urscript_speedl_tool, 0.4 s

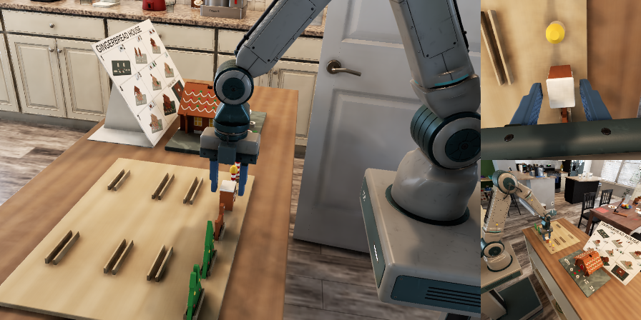R 2 448 721, 0 100 0, 99 0 -16, 46. Base. Camera 513, 3 47 88, 100 -6 0

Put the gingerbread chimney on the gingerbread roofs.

speedl(in_tool([0.001, 0.001, 0.013, 0.00, 0.00, 0.00]), a=5)
rq_move(149)
set_base([0.000, 0.000, 0.000])
